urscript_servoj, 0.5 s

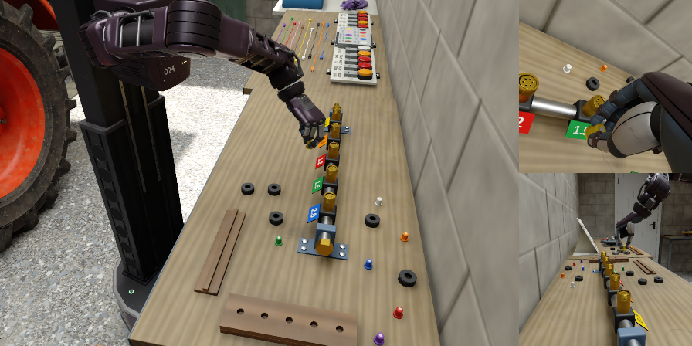R joints 109 15 -121 108 62 -71 113, 510 -1 995, 0 0 -100, 98 -20 0, 5, tips 14 31 105, 21 49 106, 5 48 106, -8 34 50, -18 34 45. Torso joints 700. Base. Camera 784 -764 1495, -38 71 -60, 88 48 0
servoj([1.9049, 0.2657, -2.1114, 1.8867, 1.0841, -1.2335, 1.9705])
rq_move(240)
set_thumb([0.014, 0.031, 0.105])
set_index([0.021, 0.049, 0.106])
set_middle([0.005, 0.048, 0.106])
set_ring([-0.008, 0.034, 0.050])
set_little([-0.018, 0.034, 0.045])
set_torso([0.700])
set_base([0.000, 0.000, 0.0000])

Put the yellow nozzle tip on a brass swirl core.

servoj([1.8751, 0.1239, -2.0613, 1.7361, 1.1439, -1.2536, 1.9441])
rq_move(255)
set_thumb([0.014, 0.039, 0.102])
set_index([0.019, 0.044, 0.104])
set_middle([0.005, 0.044, 0.104])
set_ring([-0.008, 0.035, 0.050])
set_little([-0.018, 0.033, 0.045])
set_torso([0.699])
set_base([0.000, 0.000, 0.0001])
